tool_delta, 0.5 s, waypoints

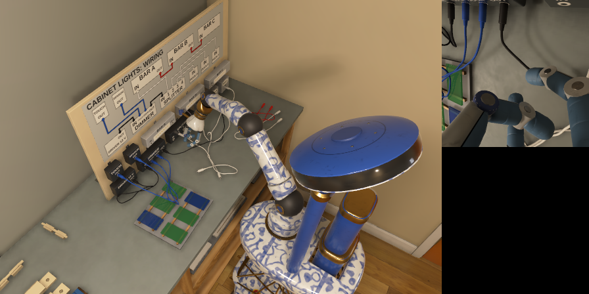R -175 1263 1129, -48 83 -30, 71 56 42, 31, tips 0 28 103, 18 11 147, -18 11 147. Base. Camera 1360, 0 76 65, 100 0 0

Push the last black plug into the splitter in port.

R503538564502499497499i500500500m500500499 B500500500
